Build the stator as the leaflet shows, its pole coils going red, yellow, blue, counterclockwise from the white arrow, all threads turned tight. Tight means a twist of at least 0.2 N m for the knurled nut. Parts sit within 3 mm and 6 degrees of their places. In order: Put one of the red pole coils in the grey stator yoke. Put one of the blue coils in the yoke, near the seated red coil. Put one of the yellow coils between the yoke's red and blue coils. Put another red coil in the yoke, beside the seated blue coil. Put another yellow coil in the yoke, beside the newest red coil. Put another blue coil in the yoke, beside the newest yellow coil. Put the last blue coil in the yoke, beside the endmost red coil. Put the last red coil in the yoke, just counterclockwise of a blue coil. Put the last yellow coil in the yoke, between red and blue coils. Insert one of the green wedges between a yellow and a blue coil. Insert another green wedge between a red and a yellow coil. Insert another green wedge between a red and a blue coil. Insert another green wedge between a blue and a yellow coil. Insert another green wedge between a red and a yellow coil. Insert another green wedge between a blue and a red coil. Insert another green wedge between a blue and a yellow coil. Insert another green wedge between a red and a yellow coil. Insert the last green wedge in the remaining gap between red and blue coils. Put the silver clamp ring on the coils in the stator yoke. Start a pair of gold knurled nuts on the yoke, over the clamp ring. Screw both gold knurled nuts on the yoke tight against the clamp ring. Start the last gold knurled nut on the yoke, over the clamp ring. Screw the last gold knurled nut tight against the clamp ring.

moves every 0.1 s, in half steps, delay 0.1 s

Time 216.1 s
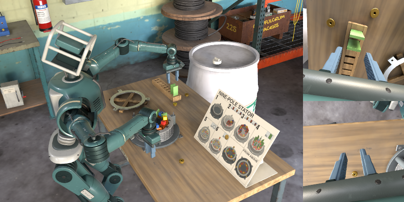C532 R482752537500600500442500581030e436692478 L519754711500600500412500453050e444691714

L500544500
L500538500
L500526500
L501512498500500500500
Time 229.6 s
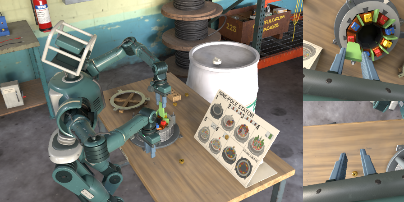C532 R482752537500600500442500581030e436692478 L498734609500600501436499577033e461675673

L495516488498506499500
hold
L500500500
hold
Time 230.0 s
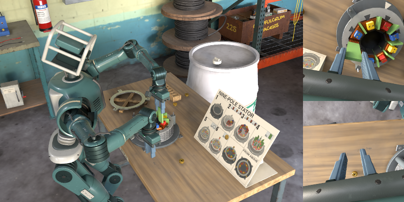C532 R482752537500600500442500581030e436692478 L497737605500600500441500581033e462677671

hold
L499508502
L498518503500498500500
L501526503
L502526501e503506499
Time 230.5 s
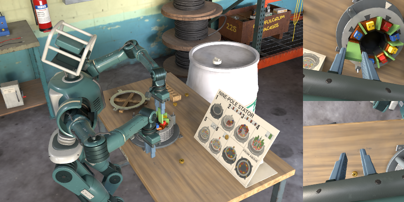C532 R482752537500600500442500581030e436692478 L497739605500600500441500580033e462678671

L500524500
L500520500
L499524502498500499500
L499528502497500498500
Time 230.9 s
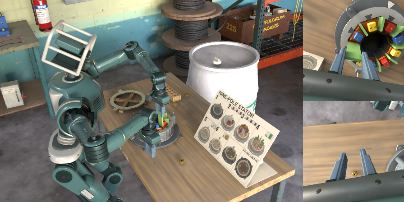C532 R482752537500600500442500581030e436692478 L497744605500600500440500580033e463680671

L498534503
L501538503498500499500
L502540501498500499500
L502540501e504516500
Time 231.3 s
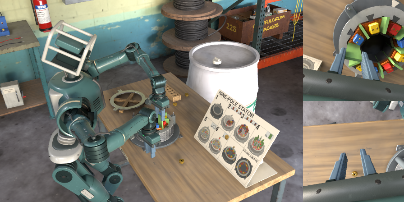C532 R482752537500600500442500581030e436692478 L497750606501600499440502580033e464683673

L502534501e503510499
L500530500e503512499
L500524500e504512497
L502518501e501506498
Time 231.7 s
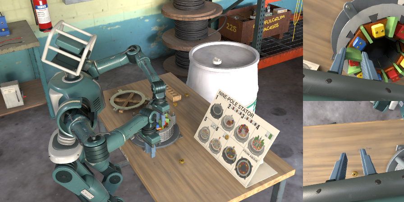C532 R482752537500600500442500581030e436692478 L497757605501600498440503580033e465687672

L502508501
hold
hold
hold
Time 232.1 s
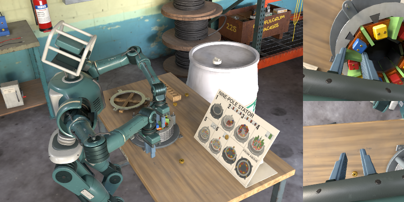C532 R482752537500600500442500581030e436692478 L497761606501600498440503580033e465688672

L500500500500500500510
hold
hold
L500500500
L500490500
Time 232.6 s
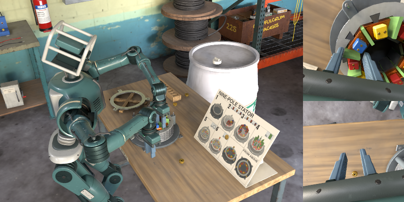C532 R482752537500600500442500581030e436692478 L497761606501600498440503580043e465688672

L500474500
L499448506500498500500
L494424519500492500500
L484426549502480501500e474452547
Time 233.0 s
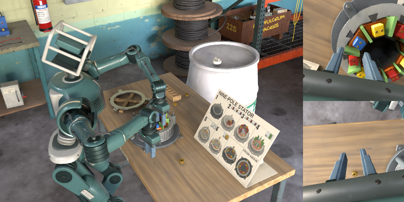C532 R482752537500600500442500581030e436692478 L497755606501600498440503580043e464685673

L473454590502466501500e464458581
L466484618502456501500e454474607
L462502630501448503500e444486613
L460510629501444503500e437494609
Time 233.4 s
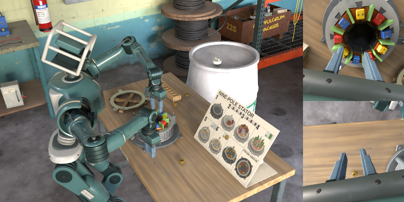C532 R482752537500600500442500581030e436692478 L492745622502600499424502565043e457677688

L460512629501440503500e430502605
L461514627502438501500e424508599
L461518627502436501500e416516593
L463520628502434501500e410524587
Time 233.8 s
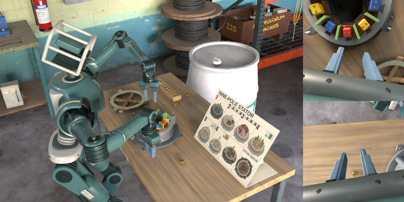C532 R482752537500600500442500581030e436692478 L483747649502600499404502528043e442677710

L463524628501434503500e405530580
L461526627501434503500
L462526625501434503500
L464528626502436501500e397572557
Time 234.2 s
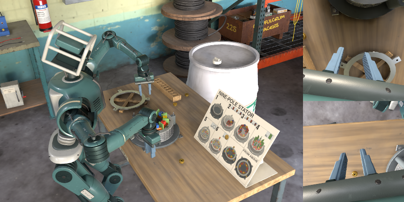C532 R482752537500600500442500581030e436692478 L475751675501600500402501482043e422684727

L464530626502438501500e400572543
L464534626502440501500e403570530
L465538625502442501500
L465542620501448503500
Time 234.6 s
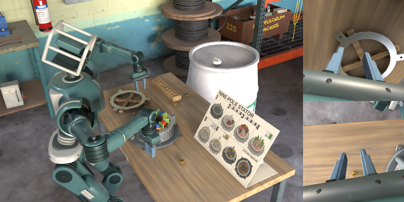C532 R482752537500600500442500581030e436692478 L467757700501600500420501441043e401698737

L469544609501456503500
L476542583502466501500
L484538553502478501500
L493526526500488500500
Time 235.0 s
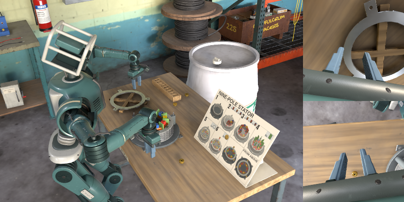C532 R482752537500600500442500581030e436692478 L460766722500600500443500418043e387707738

L497512510500496500500
hold
L502500501
hold
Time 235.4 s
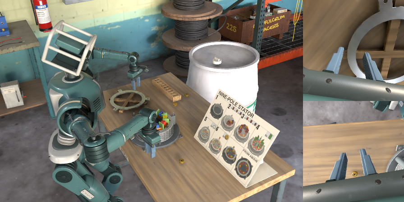C532 R482752537500600500442500581030e436692478 L458770725500600500447500415043e385708738

L500504500
L499512502
L498526503
L498540503
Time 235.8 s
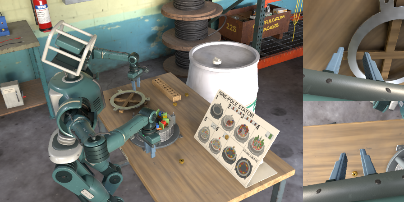C532 R482752537500600500442500581030e436692478 L459771725500600500447500415043e386708738

L498542503
L498532503
L499518502
L500508500
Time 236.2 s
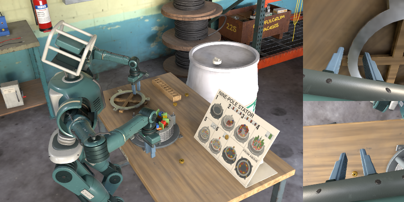C532 R482752537500600500442500581030e436692478 L458779726500600500447500415043e386708738

hold
hold
L500500500500500500460
L500500500500500500460
L500500500500500500461
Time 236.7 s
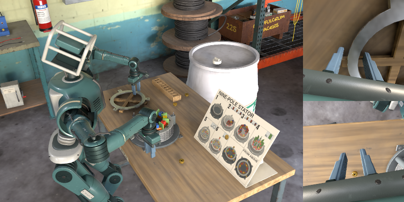C532 R482752537500600500442500581030e436692478 L458779726500600500447500415040e387708738

hold
hold
hold
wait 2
L500490500
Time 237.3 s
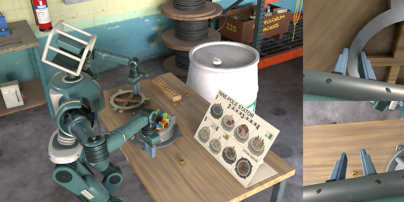C532 R482752537500600500442500581030e436692478 L458779726500600500447500415024e387708738

L502478497
L506462481500496500500
L512450463497494501500
L521438443496490503500
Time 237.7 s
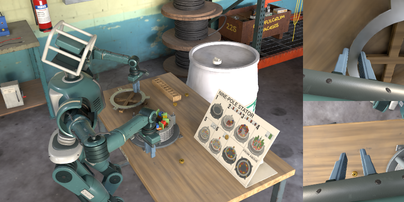C532 R482752537500600500442500581030e436692478 L459774724501600501449502414024e386708738

L524436429496488503500
L527438419496488503500
L528444417496488503500
L530446414496486503500
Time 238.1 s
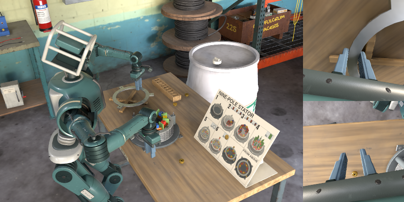C532 R482752537500600500442500581030e436692478 L465762709500600500456500410024e394704738

L529450411497484501500
L529452411497484501500e571456480
L529454411497484501500e571456476
L532458410496484503500e575456469
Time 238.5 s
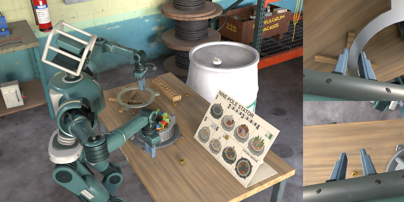C532 R482752537500600500442500581030e436692478 L470753693500600501466501406024e409696735

L532462406496484503500e576458462
L535466405496484500500e576458453
L533470404496484500500e572462449
L533478404496486500500e571466443
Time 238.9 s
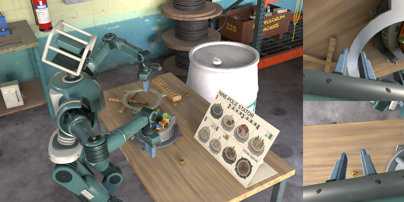C532 R482752537500600500442500581030e436692478 L478745674500600500478500403024e425686727

L535488405496486500500
L534506407496488500500
L530526414497488501500
L521544438497492501500
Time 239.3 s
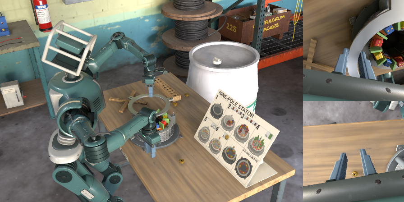C532 R482752537500600500442500581030e436692478 L486744652500600499489499401024e440681714

L512554466496494500500
L506546490e511518497
L501530498e503512502
L500512500e498504503
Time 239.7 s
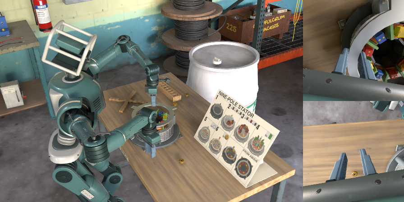C532 R482752537500600500442500581030e436692478 L488753646500600499494499400024e448684707

hold
L500496500496500500500
hold
hold
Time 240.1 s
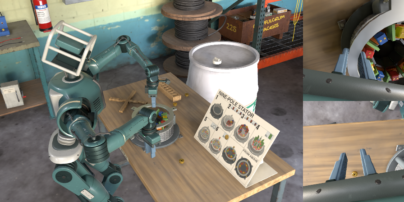C532 R482752537500600500442500581030e436692478 L488755646500600498493499400024e448684707

L497502498496496500500
L493506496496494500500
L495510497496494500500
L498510499
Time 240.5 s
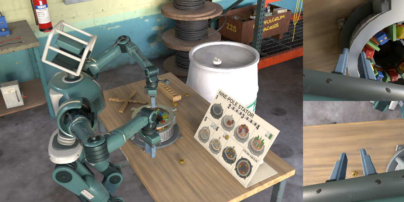C532 R482752537500600500442500581030e436692478 L488756645501600497496497400024e448685708

L500510500497500501500
L498510499
L498506499
hold
